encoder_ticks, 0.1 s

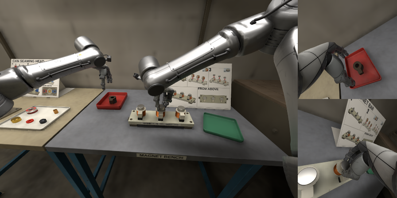R joints 128 55 -112 124 95 -88 141, 579 -178 97, 0 1 -100, 54 -84 -1, 29, tips 14 23 134, 26 69 135, 7 67 135, -11 47 60. L joints 96 44 -67 80 73 -77 50, 795 109 161, 0 0 -100, -99 14 0, 89, tips 10 2 134, 26 -104 135, 7 -104 135, -11 -44 71. Torso joints 525. Camera 143 -19 390, 86 -18 -48, -20 -98 0
3504,2677,779,3462,3129,1052,3652,29,14,23,134,26,69,135,7,67,135,-11,47,60,3135,2553,1285,2963,2876,1172,2615,89,10,2,134,26,-104,135,7,-104,135,-11,-44,71,525

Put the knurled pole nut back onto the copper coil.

3514,2604,765,3361,3281,982,3812,14,15,53,125,23,55,130,6,60,133,-11,47,60,3135,2552,1285,2961,2876,1172,2615,89,10,1,134,26,-104,135,7,-104,135,-11,-44,71,524
